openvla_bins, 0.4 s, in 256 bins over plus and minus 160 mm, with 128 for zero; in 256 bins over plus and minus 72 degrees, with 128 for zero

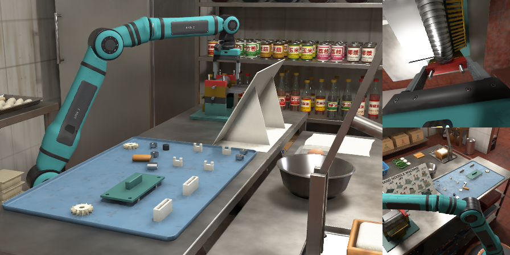R 156 -229 2258, -1 97 25, -94 -9 32, 89. Base. Camera 495, 0 -97 -25

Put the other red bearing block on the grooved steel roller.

128 128 128 128 128 128 242 128 128 128
